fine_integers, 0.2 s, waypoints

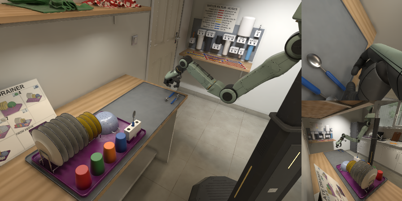R 541 439 86, 19 -32 -93, 58 80 -16, 9, tips 22 37 129, 24 76 131, 8 53 89, -13 49 79. Base. Camera -712 765 726, 85 -11 -52, -8 -99 9
54089,43899,8642,8311,27132,-3698,878,2187,3655,12884,2382,7620,13087,820,5266,8907,-1342,4855,7943,0,0,0

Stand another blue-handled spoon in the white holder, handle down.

54032,43961,8459,8301,27126,-3694,917,2198,3645,12889,2383,7616,13081,820,5274,8853,-1339,4855,7952,1,-1,1
